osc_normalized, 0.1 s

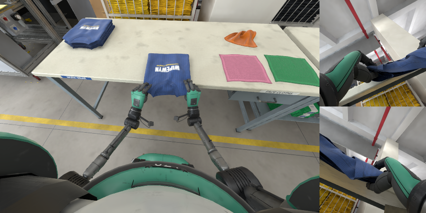R 564 -96 793, 97 25 -4, 4 0 100, 32, tips 15 20 124, 24 67 126, 6 67 126, -10 40 62, -21 40 56. L 513 115 812, 96 -27 -12, -11 2 -99, 3, tips 16 -33 125, 26 -51 126, 7 -52 127, -10 -43 56, -22 -41 51. Base. Head 6 53. Camera 129 7 1272, 49 6 -87, 10 -100 -1

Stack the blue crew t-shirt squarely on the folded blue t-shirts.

[-0.014, -0.001, 0.003, 0.000, 0.000, 0.000, 0.63, 0.002, 0.007, -0.002, 0.000, 0.000, 0.000, 0.000, 0.000, 0.000, 0.000, 0.000, -0.008, 0.000, 0.000, 0.000, 0.000, 0.000, 0.000, 0.000, 0.000, 0.000, 1.00, 0.000, 0.000, 0.000, 0.000, 0.000, 0.000, 0.000, 0.000, 0.000, 0.000, 0.000, 0.000, 0.000, 0.000, 0.000, 0.000, 0.000, 0.000, 0.000, 0.000]
